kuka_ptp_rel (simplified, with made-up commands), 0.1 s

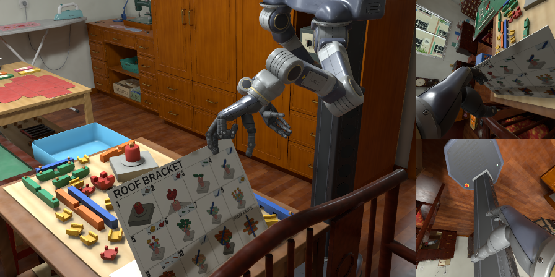R joints -3 -34 9 112 39 -115 77, 83 -80 862, -42 90 -13, -31 -28 -91, 96, tips 15 -12 123, 21 106 124, 4 106 125, -13 107 122, -28 104 102. L joints 65 73 -41 55 65 -78 -63, 560 586 1118, 19 32 -93, -87 50 -1, 67, tips 15 -6 124, 24 -87 125, 6 -87 125, -10 -40 66, -21 -39 59. Torso joints 656. Base. Camera 924 1569 1606, -27 -88 -40, -95 31 -3

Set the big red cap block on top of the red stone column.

R: PTP_REL {A1 0.00, A2 0.02, A3 -0.09, A4 0.01, A5 -0.02, A6 0.02, A7 0.10}
L: PTP_REL {A1 -0.04, A2 0.02, A3 0.01, A4 -0.18, A5 0.03, A6 0.04, A7 -0.11}
L: GRIP(67.0)
SET_base({forward 24.0, left -8.7, turn_left -2.66})
